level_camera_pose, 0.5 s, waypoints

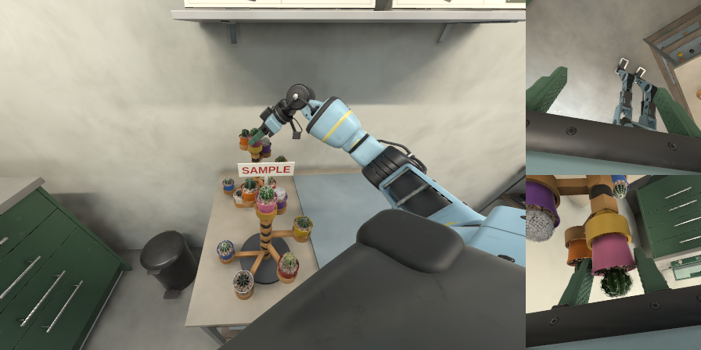R -31 305 575, -69 71 16, -23 0 -97, 51. L -472 170 -78, 0 100 0, 68 0 73, 110. Base. Head -32 40. Camera 590, 0 64 77, 100 0 0
R492576394431571516477500403051 L382543231500600500568500573110 B500500500 E500500

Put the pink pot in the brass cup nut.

R492577394431570516477500403064
